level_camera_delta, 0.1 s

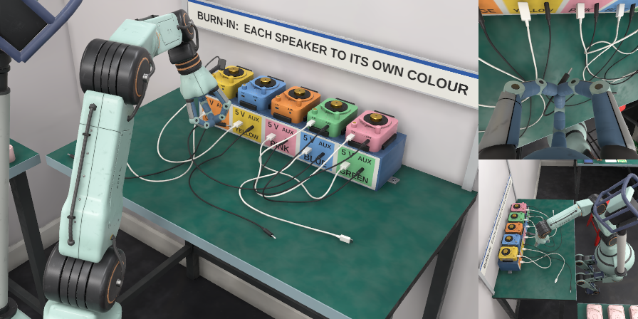R -56 715 1263, 36 93 -7, 26 -17 -95, 0, tips 0 -9 132, 7 2 131, -6 6 133. Base. Camera 828, 0 54 84, 100 -1 0

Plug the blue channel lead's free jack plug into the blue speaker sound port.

R506491505501482496499t500503498i496499498m504495496 B500500500
